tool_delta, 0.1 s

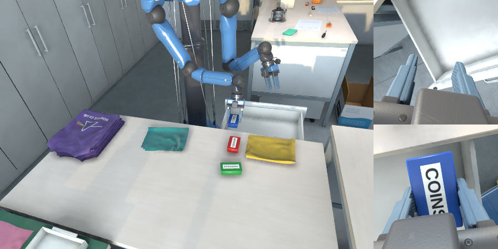R 202 889 1117, -12 93 -36, -95 -1 31, 57. L 437 756 1223, 21 87 -44, -41 49 77, 50. Base. Camera 1713, -5 63 78, 100 8 0

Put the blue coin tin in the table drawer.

R497493505500500500494 L500500500 B500500500
